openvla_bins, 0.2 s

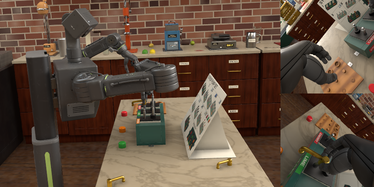R 18 33 1813, 3 97 25, 10 -25 96, 12, tips 12 26 105, 20 50 106, 5 51 105, -8 36 47, -18 35 43. L -47 -123 2073, 5 97 25, -96 -2 27, 33, tips 12 -17 105, 20 -62 105, 5 -62 105, -8 -34 55, -18 -33 50. Base. Camera 1448, -5 -97 -25

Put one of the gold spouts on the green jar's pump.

128 128 128 128 128 128 39 127 124 129 129 131 129 128 130 128 128 128 128 128 128 128 128 128 128 128 128 128 102 128 128 128 128 128 128 128 128 128 128 128 128 128 128 128 128 128 128
